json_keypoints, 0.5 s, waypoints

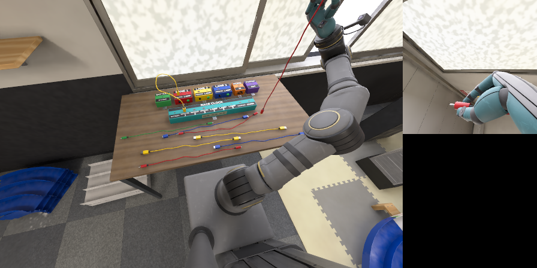R 398 -256 544, -28 49 83, 87 49 0, 2, tips 13 28 105, 13 49 106, 6 37 55. Base. Camera 7 143 626, 52 -11 -85, -21 -98 0
{"arm": {"points": [430.6, -314.0, 444.5, 387.8, -261.1, 543.9, 407.3, -250.0, 543.9], "thumb": [13.4, 27.9, 104.8], "index": [13.1, 48.9, 106.1], "middle": [5.6, 36.9, 54.8]}, "base": [0.0, 0.0, 0.000]}

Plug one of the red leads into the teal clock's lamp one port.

{"arm": {"points": [424.4, -310.7, 352.3, 382.0, -256.5, 451.1, 399.5, -246.7, 451.2], "thumb": [14.3, 35.6, 102.5], "index": [14.2, 42.8, 103.8], "middle": [5.5, 36.8, 54.9]}, "base": [-0.1, 0.2, 0.000]}
